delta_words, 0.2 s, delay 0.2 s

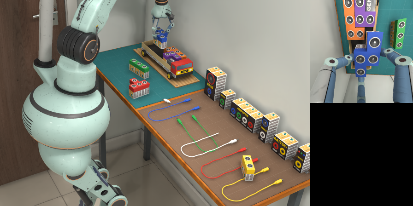R 67 940 1982, 3 100 3, -100 4 -1, 67, tips 0 -24 147, 45 26 146, -41 23 146. Base. Camera 1104, 2 56 83, 100 -4 0

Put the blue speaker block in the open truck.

R right 7 down 6 near 2 tipaway 0 close 15t500509497i486489498m507496499
